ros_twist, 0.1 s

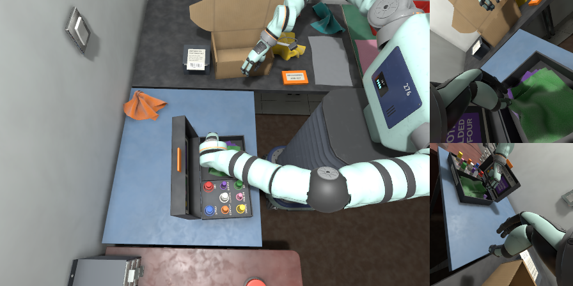R 442 -214 162, 7 5 -100, 82 57 9, 28, tips 13 19 105, 18 60 105, 3 59 105. L 587 75 88, -1 6 -100, -12 99 6, 9, tips 13 -28 104, 17 -51 105, 4 -49 105. Base. Camera 600 379 870, -2 -39 -92, -100 1 2

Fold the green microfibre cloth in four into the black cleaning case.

right_twist: {linear: {x: 0.000, y: 0.000, z: 0.000}, angular: {x: 0.00, y: 0.00, z: 0.00}}
right_gripper: {position: 0.028}
right_thumb: {thumb_x: 0.000, thumb_y: 0.000, thumb_z: 0.000}
right_index: {index_x: 0.000, index_y: 0.000, index_z: 0.000}
right_middle: {middle_x: 0.000, middle_y: 0.000, middle_z: 0.000}
left_twist: {linear: {x: 0.001, y: 0.018, z: -0.051}, angular: {x: 0.00, y: 0.00, z: 0.00}}
left_gripper: {position: 0.005}
left_thumb: {thumb_x: 0.000, thumb_y: 0.000, thumb_z: 0.000}
left_index: {index_x: 0.000, index_y: -0.018, index_z: 0.000}
left_middle: {middle_x: 0.000, middle_y: 0.000, middle_z: 0.000}
cmd_vel: {linear: {x: 0.000, y: 0.000}, angular: {z: 0.00}}
